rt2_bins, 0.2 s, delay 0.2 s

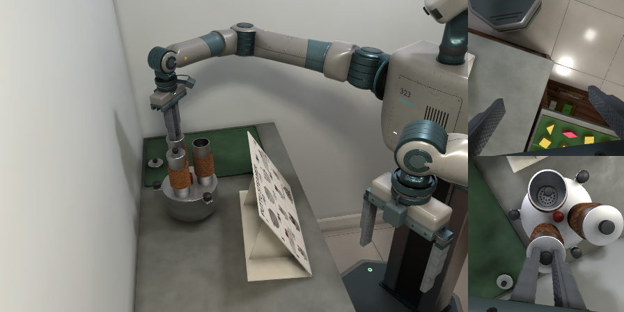R 583 -583 293, 0 0 -100, 90 43 0, 18. L 547 250 399, 0 0 -100, 0 100 0, 128. Base. Camera 1088 549 1050, -44 -69 -58, -82 57 -5

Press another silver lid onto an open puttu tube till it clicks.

0 128 128 125 128 128 128 255 128 128 128 128 128 128 0 128 128 128
